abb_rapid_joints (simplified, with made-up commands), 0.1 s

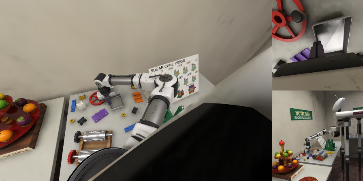R joints 67 90 -105 105 86 -77 53, 703 -130 27, -1 -1 -100, -24 -97 1, 3. Torso joints 670. Base. Head -34 49. Camera 235 -44 658, 54 -37 -75, -57 -82 0
MoveAbsJ [67.1,90.0,-104.7,105.3,86.0,-76.6,52.8], v10, fine, tool0;
g_MoveTo 2.6;
Set_torso [669.5];
Set_base [0.0,0.0,0.0];
Set_head [-34.4,48.7];

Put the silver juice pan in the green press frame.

MoveAbsJ [67.2,90.4,-104.2,105.5,86.4,-77.0,52.9], v20, fine, tool0;
g_MoveTo 0.0;
Set_base [0.1,-0.2,0.0];
Set_head [-34.3,48.7];
